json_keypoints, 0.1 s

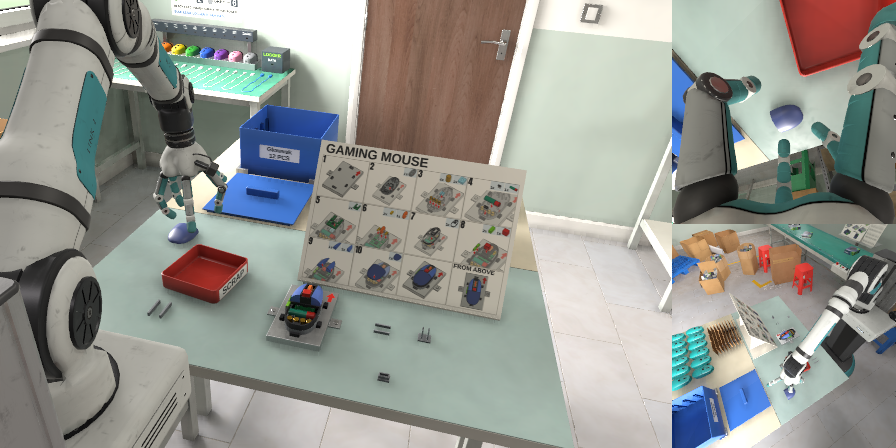R 677 147 103, 3 -9 -100, -13 99 -9, 82, tips 0 -54 147, 111 -36 131, 27 38 147, -27 37 147, -113 -37 129. Base. Camera -242 -345 659, 85 16 -50, 22 -97 7
{"arm": {"points": [673.5, 157.9, 222.8, 683.9, 97.0, 108.0, 670.6, 197.5, 98.7], "thumb": [0.0, -54.3, 147.1], "index": [110.7, -35.8, 131.3], "middle": [27.2, 37.6, 146.9], "ring": [-27.0, 37.2, 146.9], "little": [-112.9, -37.1, 128.9]}, "base": [0.0, 0.0, 0.000]}

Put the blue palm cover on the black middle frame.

{"arm": {"points": [699.7, 187.4, 206.4, 708.9, 138.0, 87.7, 693.8, 230.6, 85.1], "thumb": [0.0, -48.3, 146.6], "index": [113.1, -37.2, 128.7], "middle": [26.4, 35.2, 146.9], "ring": [-25.5, 35.4, 146.4], "little": [-112.8, -37.1, 129.0]}, "base": [0.0, -0.2, 0.000]}
